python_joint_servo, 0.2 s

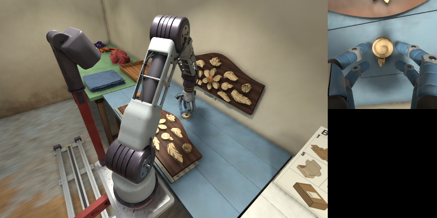R joints -27 33 104 0 43 -55, 794 245 59, 0 0 -100, 14 99 -1, 48, tips 18 -32 147, 18 32 147, -18 31 147, -18 -32 147. Torso joints 348. Base. Camera 203 -312 669, 47 64 -60, 81 -58 1
arm.servo_j([-0.463, 0.584, 1.817, -0.005, 0.745, -0.959])
arm.gripper.move(0.048)
arm.move_thumb(0.018, -0.032, 0.147)
arm.move_index(0.018, 0.032, 0.147)
arm.move_middle(-0.018, 0.031, 0.147)
arm.move_ring(-0.018, -0.032, 0.147)
torso.move(0.348)
base.move(0.000, 0.000, 0.000)

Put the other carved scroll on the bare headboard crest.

arm.servo_j([-0.464, 0.599, 1.823, -0.006, 0.724, -0.958])
arm.move_middle(-0.018, 0.032, 0.147)
arm.move_ring(-0.018, -0.031, 0.147)
